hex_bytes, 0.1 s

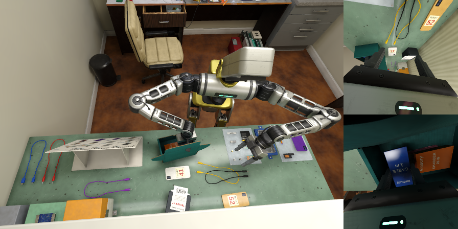R 108 1002 321, 2 100 -7, -97 0 -25, 49. L 383 864 207, -53 78 -32, 9 -32 -94, 82. Base. Camera 1056, 2 89 46, 100 -3 0

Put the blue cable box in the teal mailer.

7F980086680080080094F80080080080080080041F800800800
